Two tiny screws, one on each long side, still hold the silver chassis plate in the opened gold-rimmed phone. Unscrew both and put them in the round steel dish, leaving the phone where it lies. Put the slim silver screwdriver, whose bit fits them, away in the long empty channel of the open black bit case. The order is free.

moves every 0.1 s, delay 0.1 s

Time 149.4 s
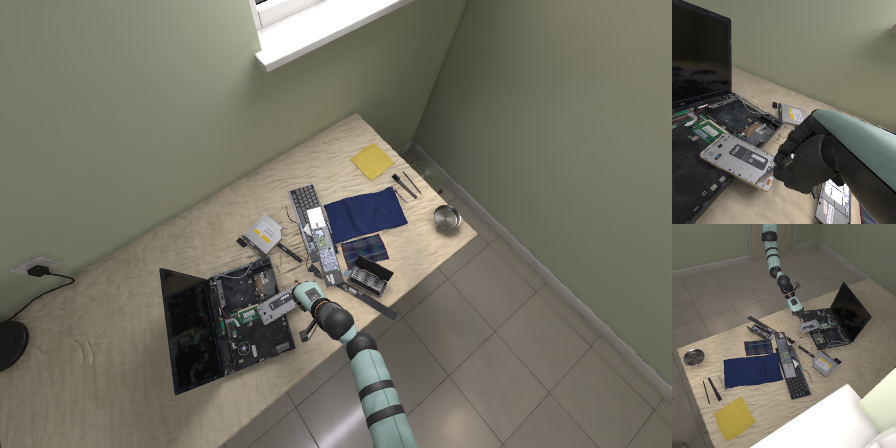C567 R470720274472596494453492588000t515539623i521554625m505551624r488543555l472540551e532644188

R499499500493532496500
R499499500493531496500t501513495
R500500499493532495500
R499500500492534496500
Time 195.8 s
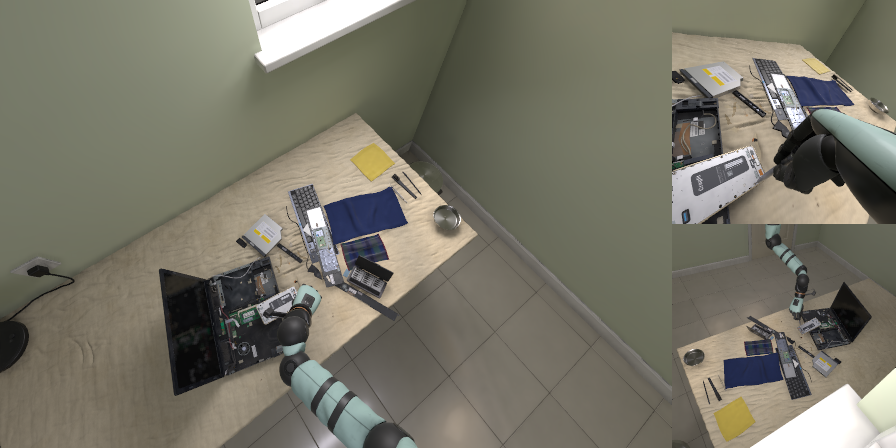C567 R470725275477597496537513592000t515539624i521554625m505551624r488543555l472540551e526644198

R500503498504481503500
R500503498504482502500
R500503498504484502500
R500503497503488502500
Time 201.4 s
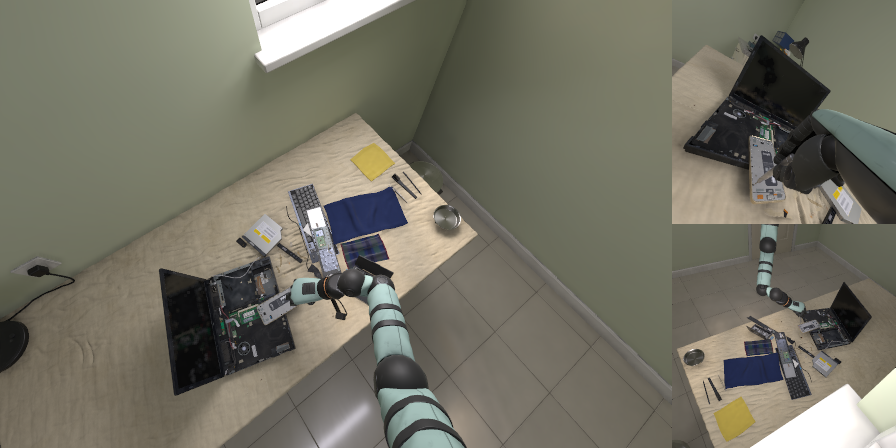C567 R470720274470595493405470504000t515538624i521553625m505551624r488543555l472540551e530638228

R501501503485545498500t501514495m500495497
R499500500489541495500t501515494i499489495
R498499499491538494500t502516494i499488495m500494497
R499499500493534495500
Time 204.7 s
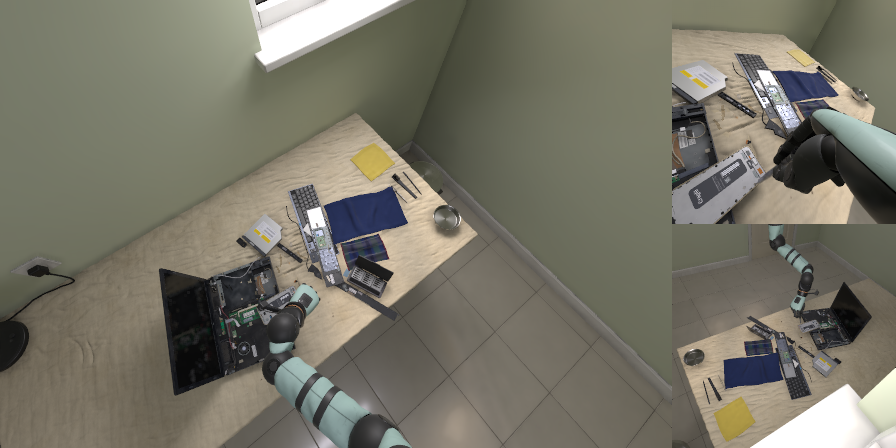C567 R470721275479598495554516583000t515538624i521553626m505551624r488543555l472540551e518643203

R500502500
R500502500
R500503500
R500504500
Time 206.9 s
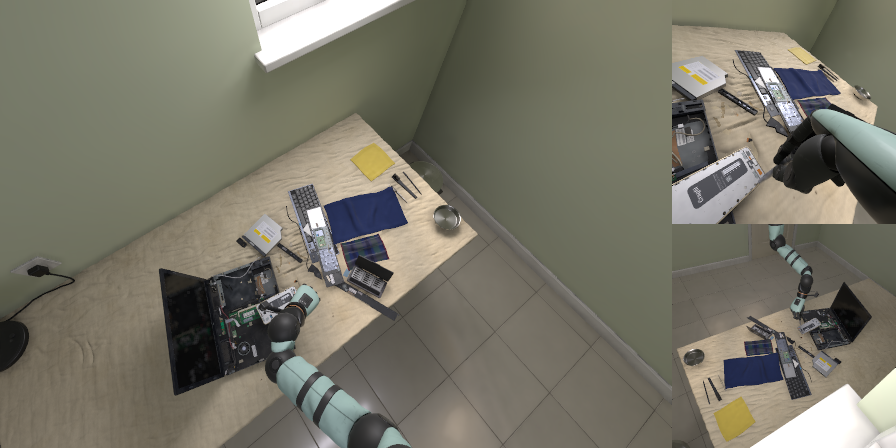C567 R470724275479598495554516583000t515538624i521553626m505551624r488543555l472540551e518643203

hold
R499502500
R499503500
Rt500512496i499490496m500497499
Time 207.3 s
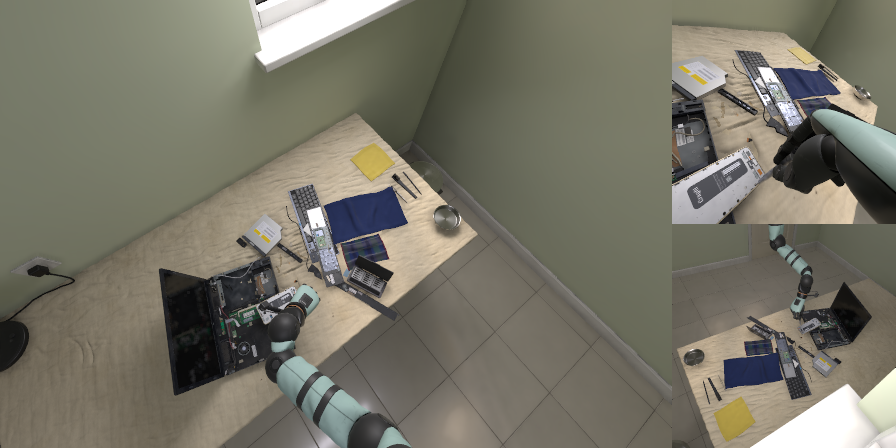C567 R470724276479598496554516583000t515538624i521553626m505551624r488543555l472540551e518643203

Rt500514495i499489495m500496498
R500502499501496501500t500516494i499488495m500495498
R500502499502491502500t501517494
R501502498503486502500
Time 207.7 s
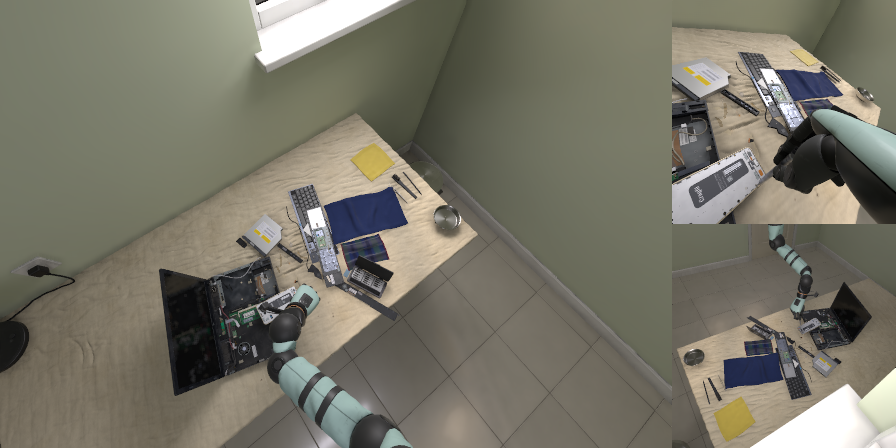C567 R470724276478597496550515585000t515538624i521553625m505551624r488543555l472540551e519643202

R500502498504482502500
R500502498505481503500
R500502498505481503500
R500502498504481503500
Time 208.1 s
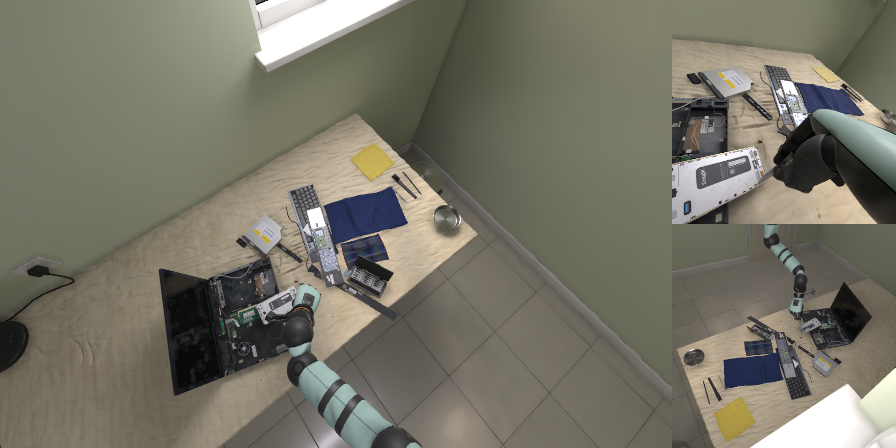C567 R470724276476597496526511596000t515539624i521553626m505551624r488543555l472540551e528644197

R499502498504482503500
R499502497504484502500
R499502497503488502500
R500502498502494501500
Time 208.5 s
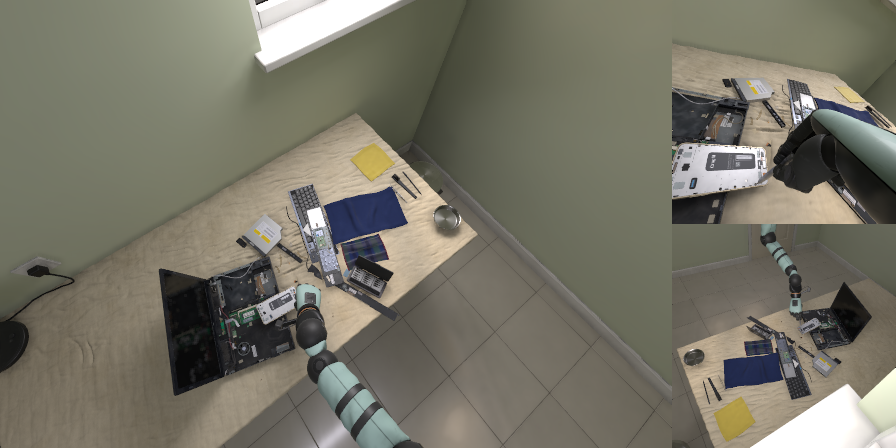C567 R469724275475597495501505600000t515539624i521553626m505551624r488543555l472540551e533644192

R500502498501498501500
hold
hold
hold
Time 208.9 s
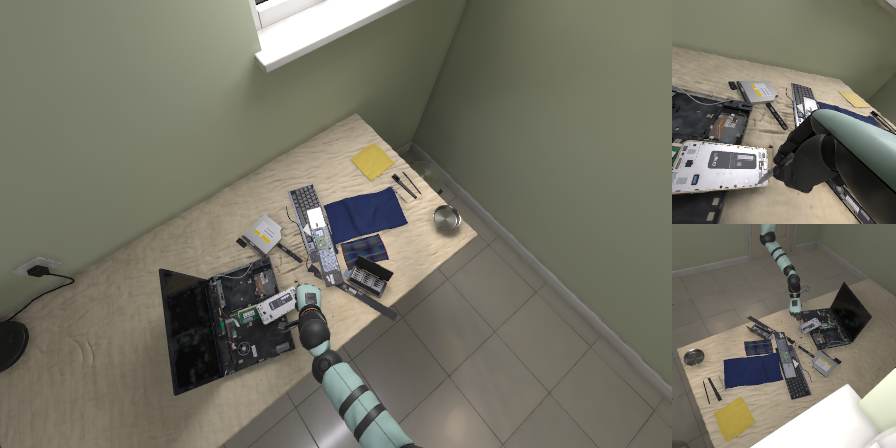C567 R469724275474596496498503600000t515539624i521553626m505551624r488543555l472540551e534644191

R500501499
R500500500
hold
R499499500t501512495i499489495
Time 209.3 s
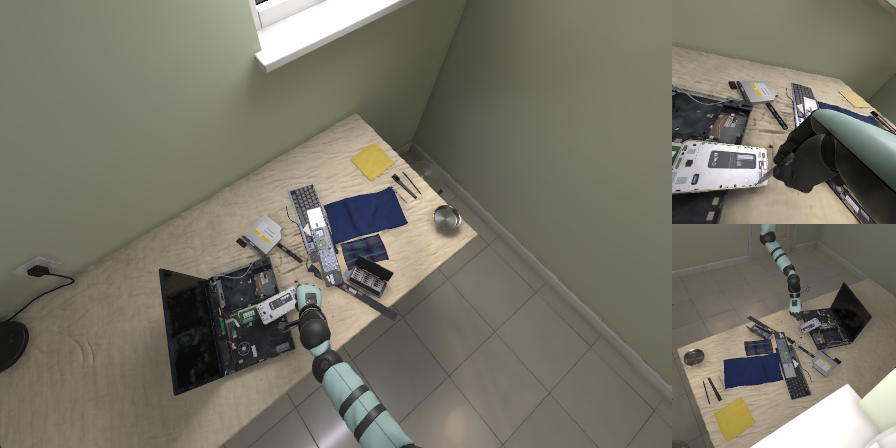C567 R470724275474596496498504600000t515539624i521553626m505551625r488543555l472540551e534644191

R499498500t501510497i499490496m500496498
R499497500
R500496500
R500496500
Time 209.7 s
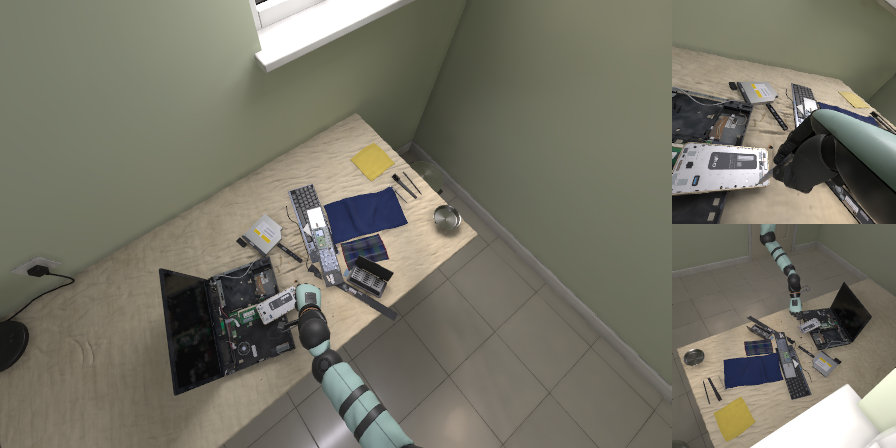C567 R469723275474596496498504600000t515538624i521553626m505551624r488543555l472540551e535644191

R500497500
R500497500
R500497500
R500497500
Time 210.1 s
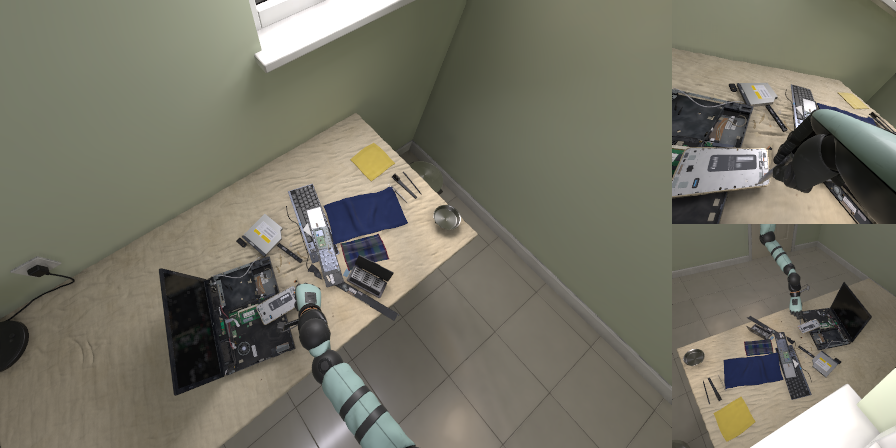C567 R469722275474596496498504600000t515538624i521553626m505551624r488543555l472540551e535644190

R499497500
R499497500
R500497500
R500496500500500499500
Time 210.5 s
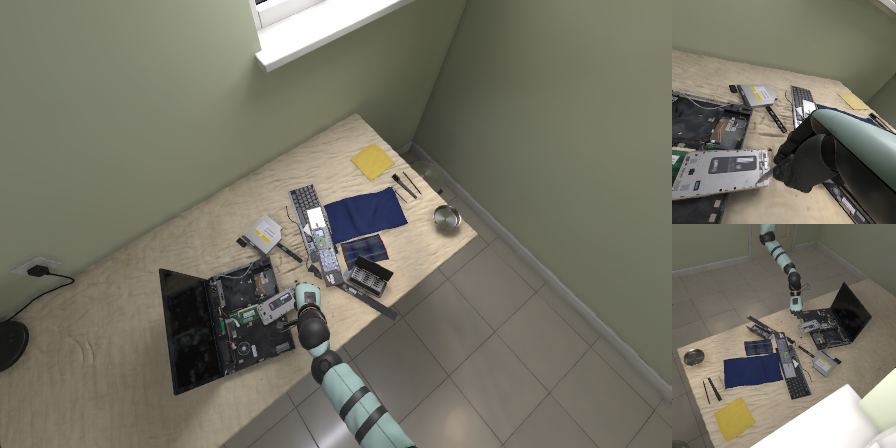C567 R469720275473596496498504600000t515538624i521553626m505551624r488543555l472540551e535644190

R494494502500504496500
R488493504500508493500
R490495503500506495500t501512496
R497498500t501514495i499489496m500496498
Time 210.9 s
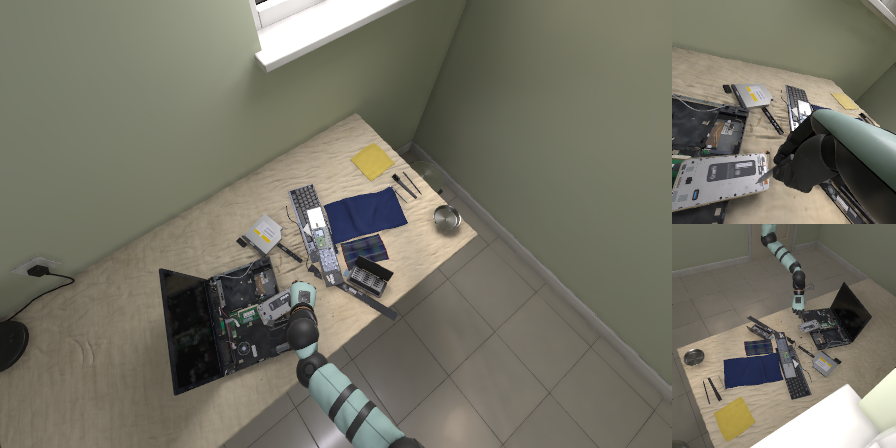C567 R466718277479598498505503600000t515538624i521553625m505551624r488543555l472540551e533644193

R501500499500501499500t501512496i499490496
Rt501511496i499491496m500497498
hold
hold
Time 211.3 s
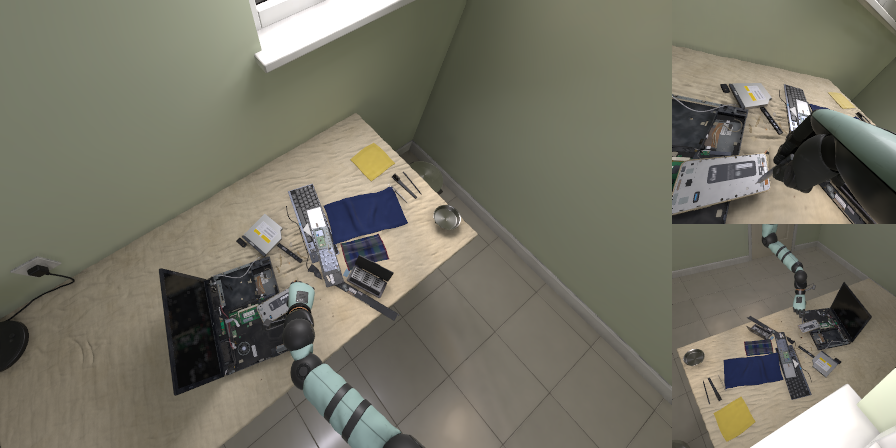C567 R466718276480598498507503600000t515538624i521553625m505551624r488543555l472540551e531644195

R500500501 B502503500
B507514500
B515528500
B521540500
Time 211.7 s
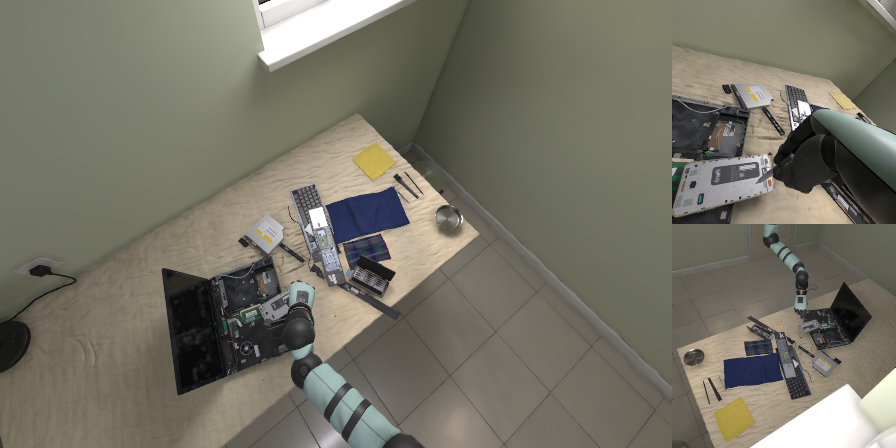C567 R469722276480598498507503600000t515538624i521553625m505551624r488543555l472540551e535648195

B523544500
B522542500
B518534500
B509521500
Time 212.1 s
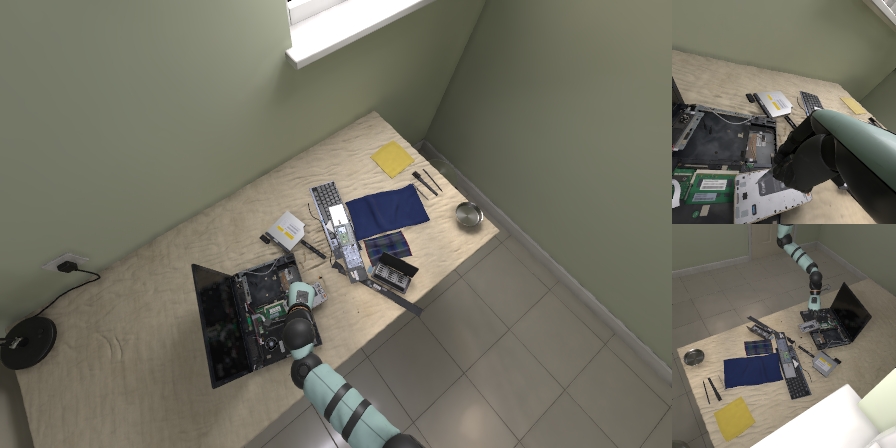C568 R462722276480598498507503600000t515538624i521553625m505551624r488543555l472540551e529648194

hold
hold
hold
hold
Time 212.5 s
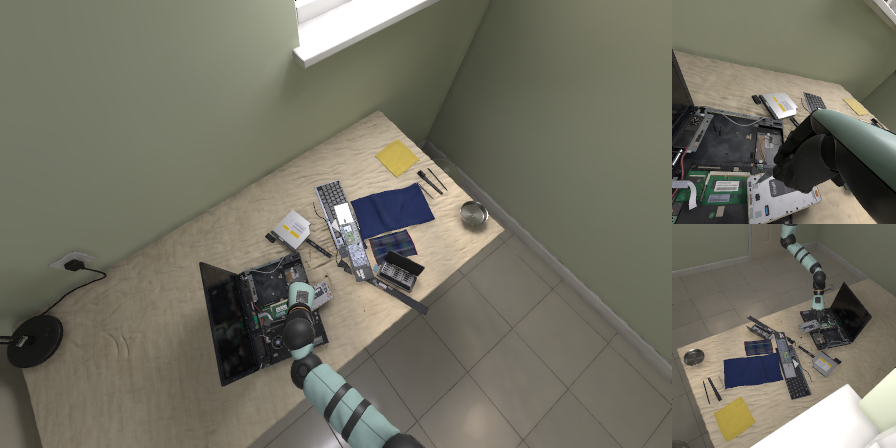C568 R465721275481598498507503600000t515538624i521553625m505551624r488543555l472540551e529648193

hold
hold
R499500500500509498500
R498501501500519496500
R495501501499526495500t501512496i499490496m500496498
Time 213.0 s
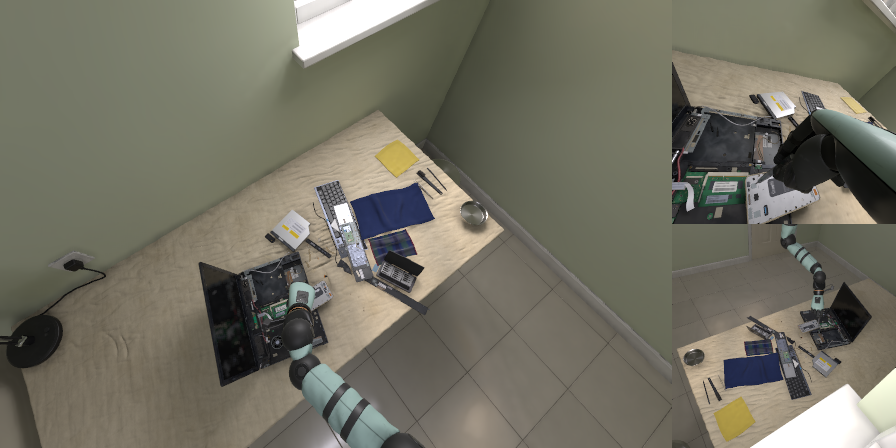C568 R465722275481598499512503599000t515538624i521553625m505551624r488543555l472540551e528648195

R497501501499531494500t501513496i499489496m500495498
R496500500499534494500t501515494i499488495m500494497
R498501501498536496500t501516494
R501502502497537498500
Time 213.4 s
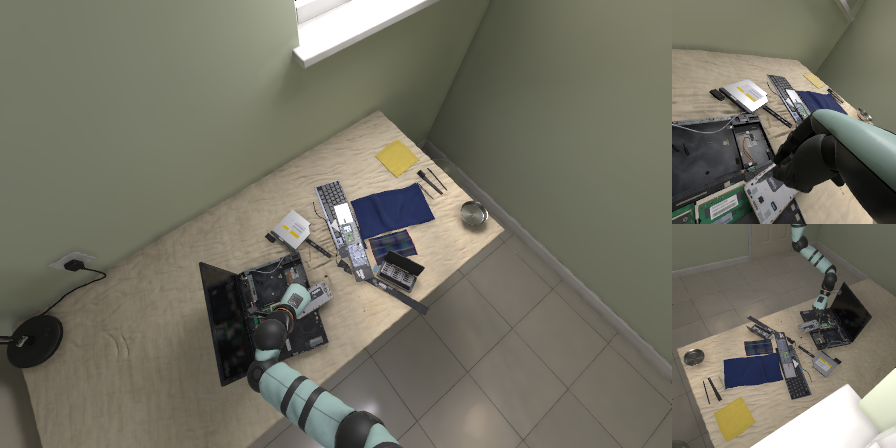C568 R464722276489599505554502584000t515538624i521553625m505551624r488543555l472540551e507645204

R504502503497539500500
R504502503497537502500
R504502502497530502500
R504501501498520501500
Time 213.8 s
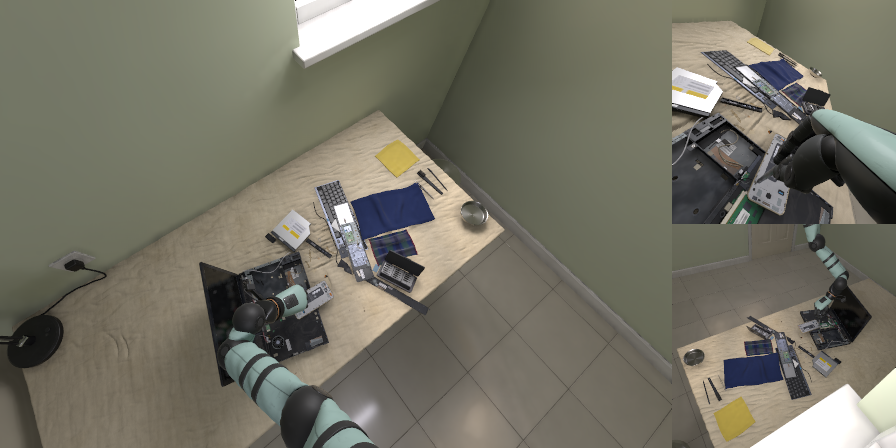C568 R465723277491599506590506542000t515538624i521553625m505551624r488543555l472540551e486635216

R501500501499510500500
Rt501511497i499491497m500496498
Rt501510497
hold
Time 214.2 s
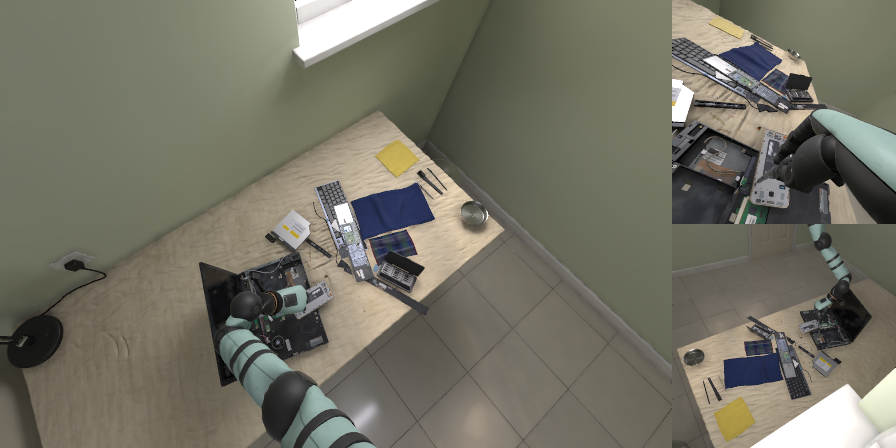C568 R465724277491599507597507524000t515538624i521553625m505551624r488543555l472540551e480630221

hold
R500501499
R501502498
hold
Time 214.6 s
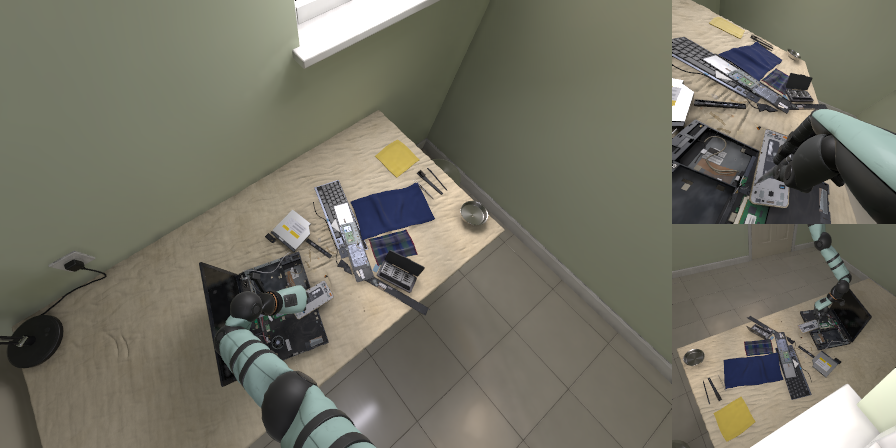C568 R466724277491599506597507524000t515538624i521553626m505551625r488543555l472540551e480630221

hold
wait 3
R499499500
hold
R499499501
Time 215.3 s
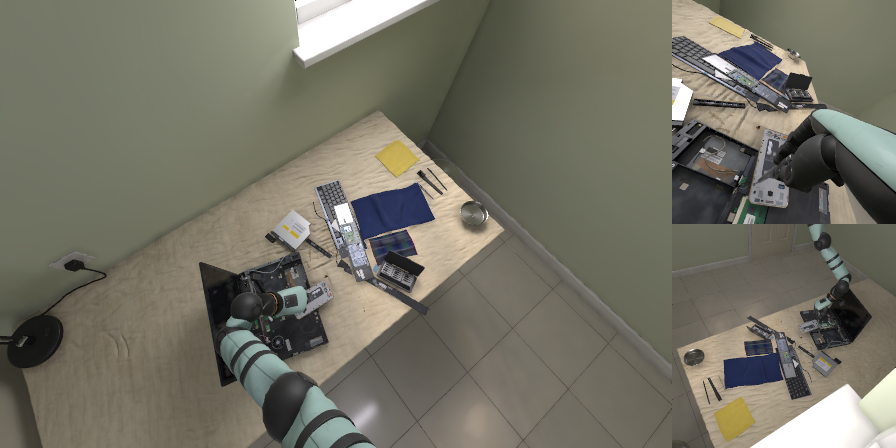C568 R466724277491599506597507524000t515538624i521553626m505551625r488543555l472540551e481630221

R499500501
hold
hold
hold
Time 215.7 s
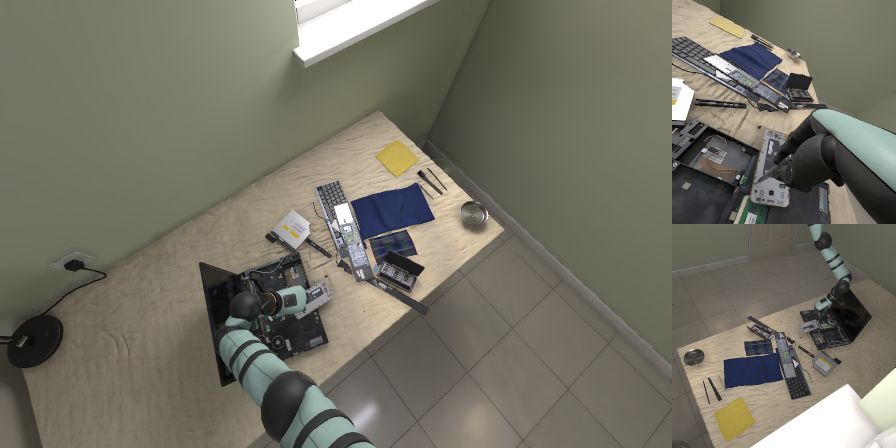C568 R465724277491599506597507524000t515538624i521553626m505551625r488543555l472540551e480630221

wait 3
R500501500
hold
R500501501
hold
hold
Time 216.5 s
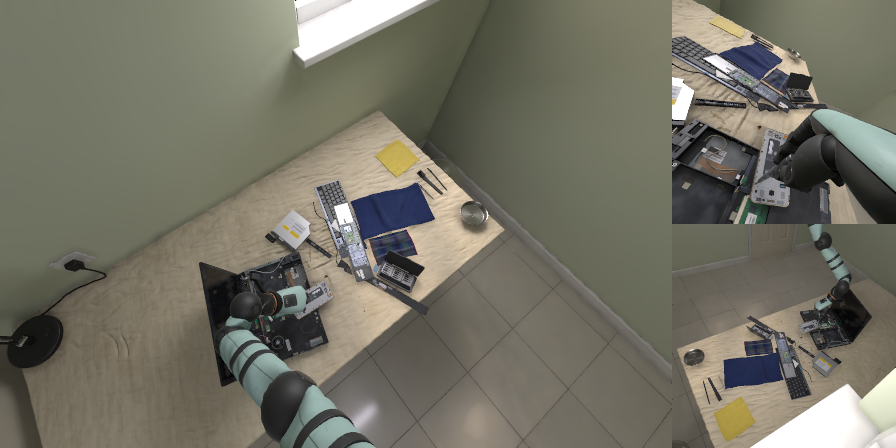C568 R465724277491599506597507524000t515538624i521553626m505551625r488543555l472540551e480630221

hold
hold
hold
hold
R500501499
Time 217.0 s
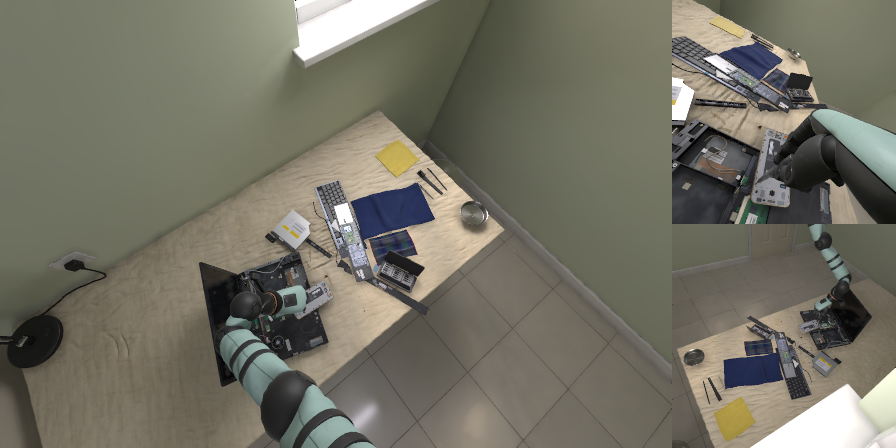C568 R465724277491599506597507524000t515538624i521553626m505551625r488543555l472540551e480630221

R501502499
hold
R500502500500499500500t502513496i499490496
R498502500500493499500t502515494i499489495m500495497
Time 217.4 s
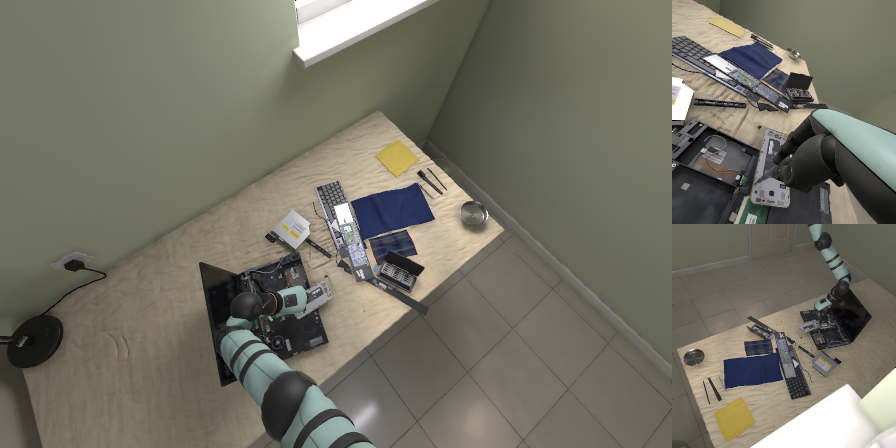C568 R465725277491599506597507524000t515538624i521553626m505551624r488543555l472540551e480630221

R497501500501486496500t502517494i499488495m500494497
R495501500502480494500
R494501500502475493500
R495502499502472493500
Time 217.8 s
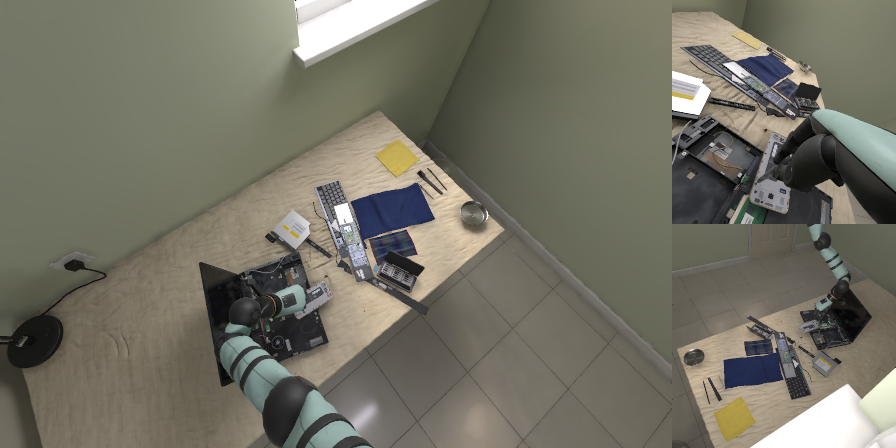C568 R464724278495600506591502542000t515538624i521553626m505551624r488543555l472540551e481631218

R495502499501471495500
R496502499501471495500
R498502499501472496500
R498502499501471497500
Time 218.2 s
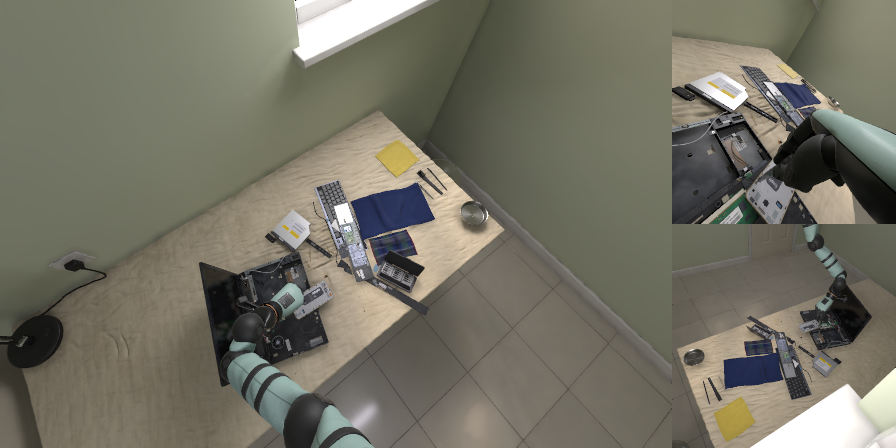C568 R462724278501600507565493576000t515539624i521553626m505551624r488543555l472540551e490638210

R499502499500471497500
R499502499500472498500
R501502499500472500500
R502502499500471501500
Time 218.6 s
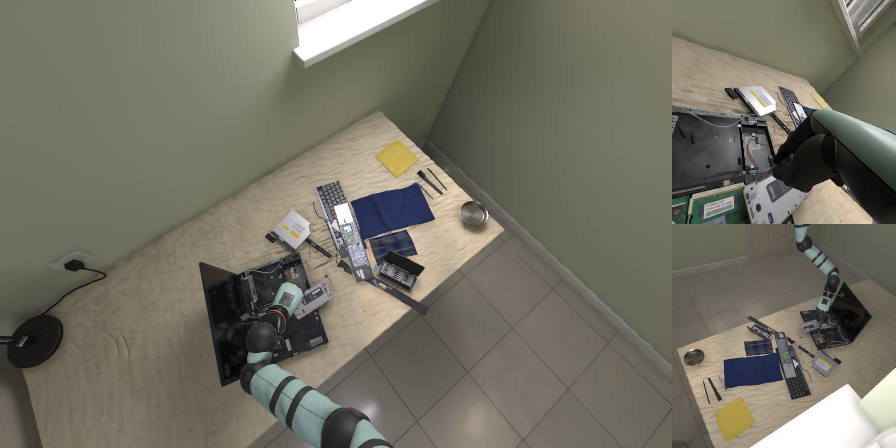C568 R461724278503600508532491594000t515539624i521553626m505551624r488543555l472540551e507645204

R502502499500471501500
R502502498500472501500
R502502498501472501500
R502502498501471501500
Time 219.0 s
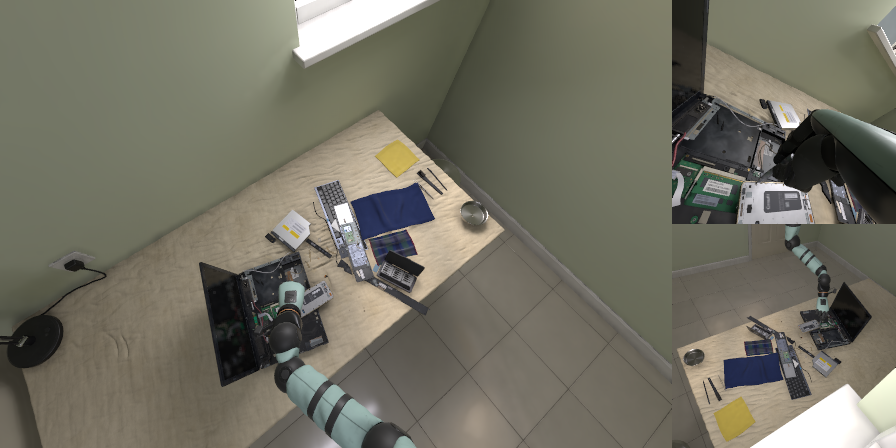C568 R461724277499600508485492599000t516539624i521554626m505550624r488543555l472540551e524648197

R502502498500472500500
R502502498500477500500
R501502499500482501500
R501502499499490501500
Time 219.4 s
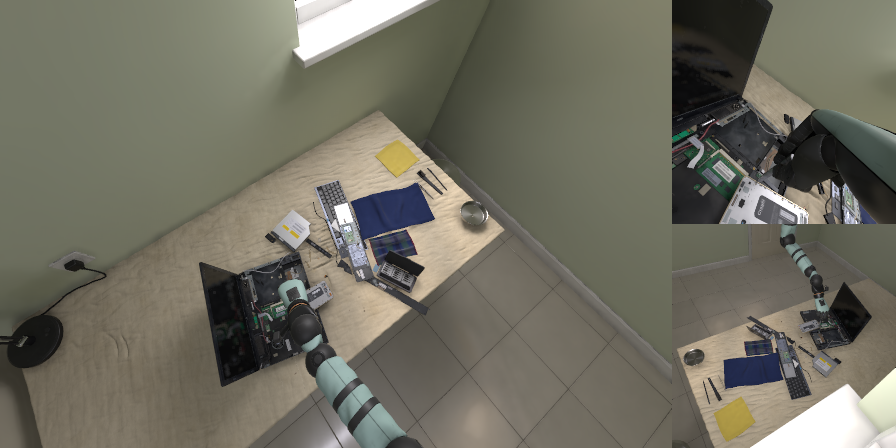C568 R461724277496600508448491585000t516539624i521554626m505550624r488543555l472540551e530648192

Rt500516494m500496498
hold
hold
hold
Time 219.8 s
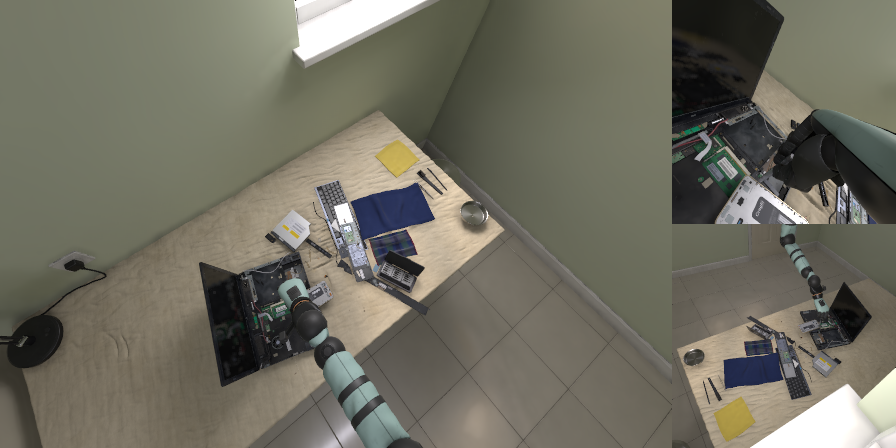C568 R461724277494600507441491580000t515539624i521554626m505550624r488543555l472540551e530648192

R501500499
R500498500
R500497500t500513495i499488495m500497498
R499496501500502500500t500510497i499490496m500498499
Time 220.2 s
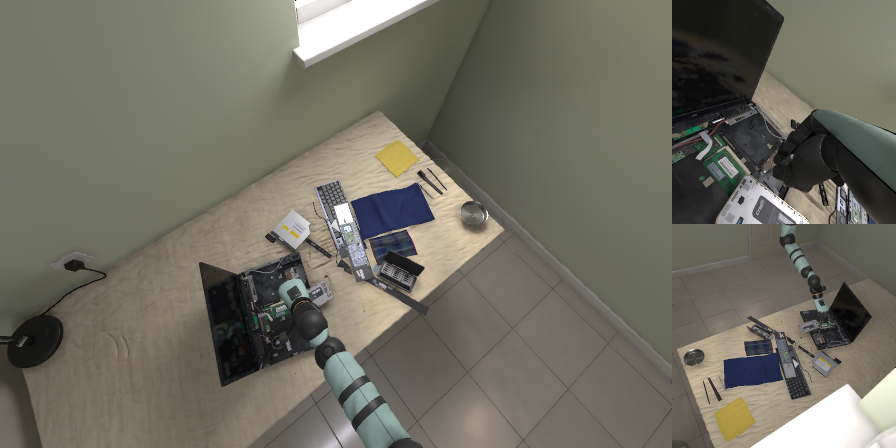C568 R461724277494600507441491580000t515539624i521554626m505550624r488543555l472540551e530648191

R500497500500512500500
R499498501500523500500
R499499500500529500500t500512496m500497499
R499499501501532499500t500514495i499489496m500496498
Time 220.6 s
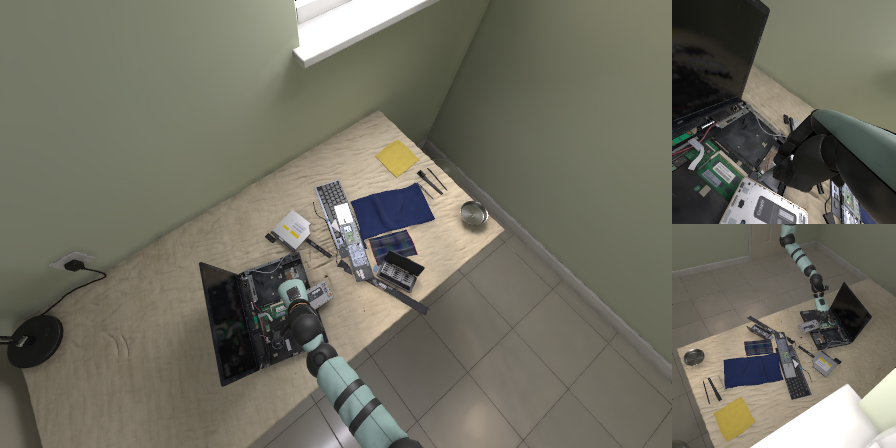C568 R461723277495600507457492590000t515538624i521553626m505551624r488543555l472540551e530648192

R499500500500533499500t501517493i499488495m500495497
R498500501500536500500
R499501501500541500500
R499500500500544500500t501516494
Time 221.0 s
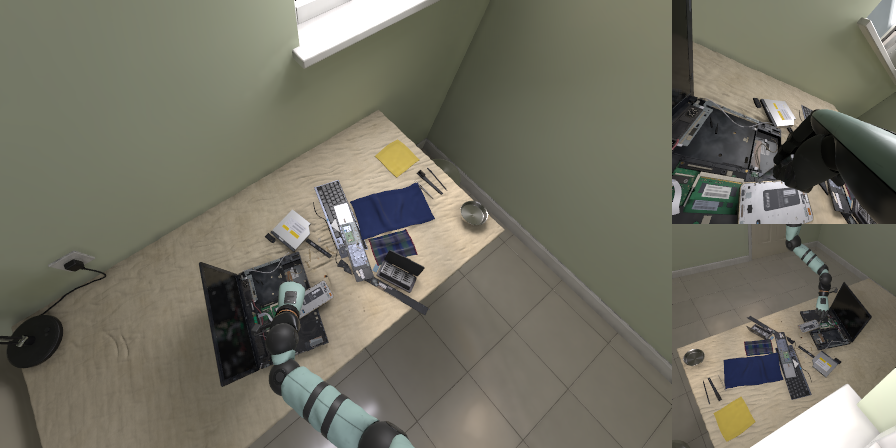C568 R461723278499600509506491599000t514538624i521553626m505551624r488543555l472540551e518647199

R501499500499544502500
R504499501499544504500
R506500501499539504500
R505500501498532505500
